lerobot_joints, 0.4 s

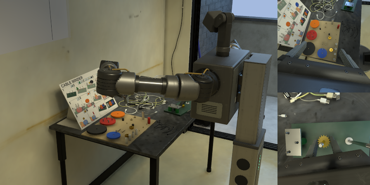R joints 85 82 -121 115 -33 -25 -71, 423 -502 35, 42 1 -91, 2 -100 0, 40. L joints 98 39 -98 105 -44 9 -112, 572 99 261, 19 -64 -75, -97 -2 -23, 110. Torso joints 710. Base. Camera -341 1594 925, 44 -83 -34, -89 -46 0
{"right_j1.pos": 84.8, "right_j2.pos": 82.1, "right_j3.pos": -120.7, "right_j4.pos": 114.9, "right_j5.pos": -32.8, "right_j6.pos": -24.7, "right_j7.pos": -70.8, "right_grip.pos": 37, "left_j1.pos": 98.4, "left_j2.pos": 39.0, "left_j3.pos": -97.7, "left_j4.pos": 105.1, "left_j5.pos": -44.1, "left_j6.pos": 9.1, "left_j7.pos": -112.0, "left_grip.pos": 100, "t1.pos": 710.5, "forward.pos": 0.0, "left.pos": 0.0, "turn_left.pos": 0.0}

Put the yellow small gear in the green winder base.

{"right_j1.pos": 85.1, "right_j2.pos": 82.3, "right_j3.pos": -120.5, "right_j4.pos": 115.1, "right_j5.pos": -33.3, "right_j6.pos": -24.6, "right_j7.pos": -70.6, "right_grip.pos": 28, "left_j1.pos": 84.1, "left_j2.pos": 44.6, "left_j3.pos": -92.2, "left_j4.pos": 94.0, "left_j5.pos": -36.4, "left_j6.pos": 0.4, "left_j7.pos": -91.0, "left_grip.pos": 100, "t1.pos": 708.0, "forward.pos": 0.0, "left.pos": 0.0, "turn_left.pos": 0.0}
